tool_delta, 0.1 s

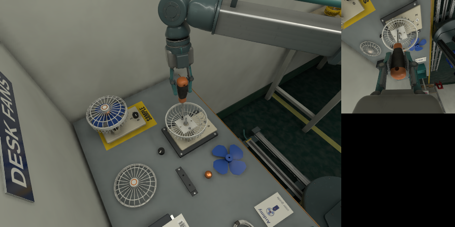R 17 465 422, 7 96 -26, 98 -2 20, 32. Base. Camera 1518, -3 82 57, 100 4 0

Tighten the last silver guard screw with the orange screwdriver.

R501501505502500506468 B500500500
